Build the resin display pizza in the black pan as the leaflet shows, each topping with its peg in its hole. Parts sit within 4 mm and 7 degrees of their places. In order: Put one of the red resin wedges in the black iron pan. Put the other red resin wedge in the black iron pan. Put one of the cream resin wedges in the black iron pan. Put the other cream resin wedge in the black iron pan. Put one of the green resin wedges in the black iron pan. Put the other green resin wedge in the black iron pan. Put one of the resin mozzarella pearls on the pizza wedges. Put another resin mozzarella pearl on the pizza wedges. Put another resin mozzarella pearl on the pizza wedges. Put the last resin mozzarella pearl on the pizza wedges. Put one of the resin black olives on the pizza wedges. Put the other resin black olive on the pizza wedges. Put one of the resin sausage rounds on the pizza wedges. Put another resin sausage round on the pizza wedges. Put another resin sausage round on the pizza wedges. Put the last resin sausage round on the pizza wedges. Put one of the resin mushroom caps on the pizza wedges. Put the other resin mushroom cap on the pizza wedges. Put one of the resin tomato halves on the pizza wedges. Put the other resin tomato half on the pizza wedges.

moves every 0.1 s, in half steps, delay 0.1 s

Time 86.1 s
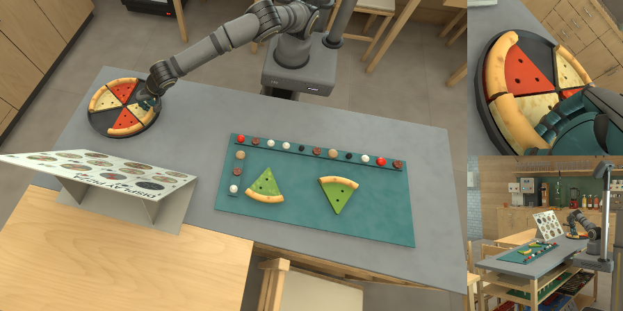C566 R427684377501600500404501527014t513526604i517553605m504554605e523616401

R502508501
R500504500
R500502500501500502500
R500502500
hold
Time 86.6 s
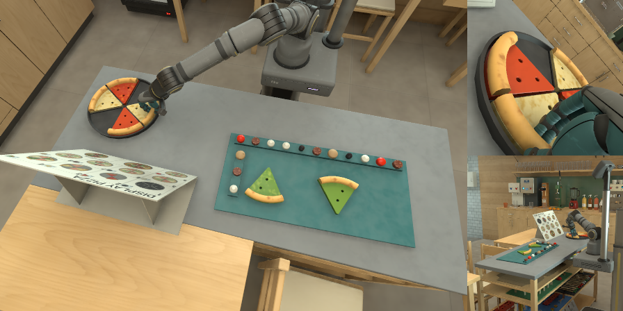C566 R427686377494600502404494527014t513526604i517553605m504554605e526616398

hold
R500500500t501509497i500494498m500496498
Rt500499500i500499500m500499500
Ri500501500m500501500
R500498500t500498500i500502500m500502500
R500490500t500498500i500502500m500502500
R500480500t500497500i500503500m500503500
R500464500t500492500i500508500m500507500
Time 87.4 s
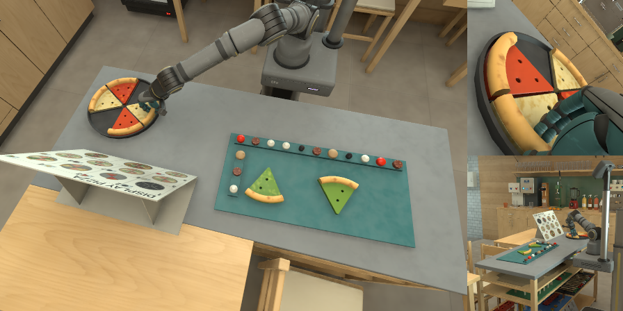C566 R427684377494600502404494527021t513523604i517556606m504557606e526616398

R504452499500498500500i500507500
R524450490500492500500
R550458479501486498500
R585472466501476498500
R611486455501468498500
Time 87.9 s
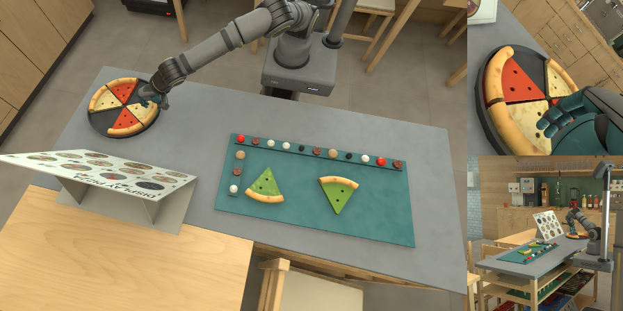C566 R434676374494600502402494521034t513516604i517563606m504563606e532608399

R628496447503462497500
R635500445503460497500
R636500446503458497500
R637500444501458496500
R637500444501460496500
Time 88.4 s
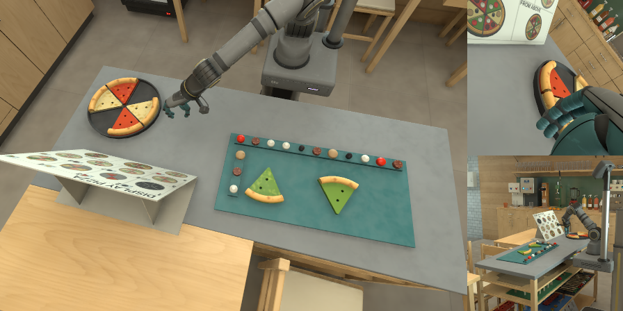C566 R461675363495600502400495492034t513516604i517563606m504563606e550596404

R635500445501460496500
R635500445501460496500
R635500445501458496500
R637500444503458497500
R637500444503460497500
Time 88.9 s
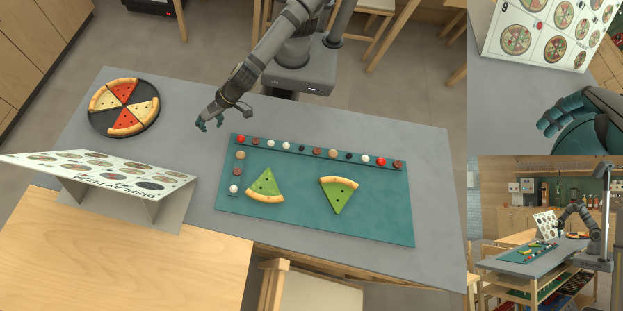C566 R486675352496600501406496466034t513516604i517563606m504563606e560591410

R635500445501460496500
R635500445501460496500
R635500445501460498500
R635500445501460498500
R635500445501458498500
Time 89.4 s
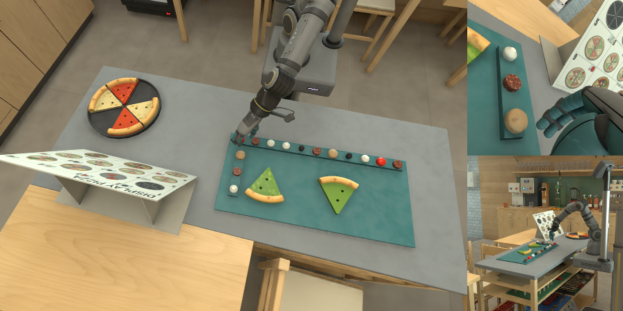C566 R514675340497600501420498441034t513516604i517563606m504563606e567588415

R635500445501458496500
R635500445501458496500
R635500445501460496500
R637500444499460498500
R636500446499460498500
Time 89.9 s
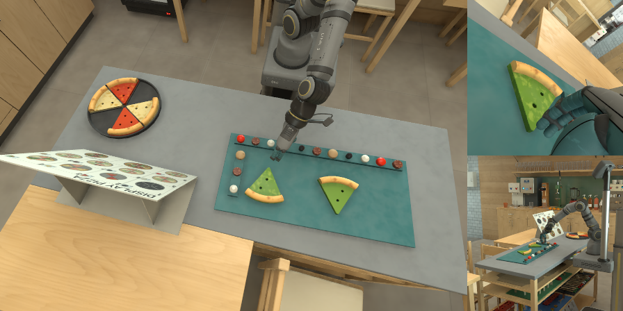C566 R545675327498600501443500418034t513516604i517563606m504563606e573589416

R635498445499458498500
R633498445499458498500
R633500445499458498500
R630502448501462496500
R613506454501466498500
